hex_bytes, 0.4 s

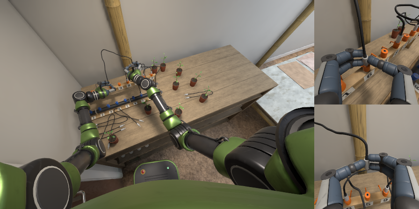R -170 568 662, -22 5 97, 97 -8 22, 5, tips 0 -11 128, 12 11 130, -12 11 132. L -344 686 585, 24 30 92, 95 13 -29, 4, tips 0 9 126, 12 -11 130, -12 -12 130. Base. Camera 1707, 0 86 51, 100 0 0

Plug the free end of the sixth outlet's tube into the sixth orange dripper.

800800800800800800FFF8008008008008008008008008008038007FC800800800DAA80093E8A58006E78758006EC869800800800
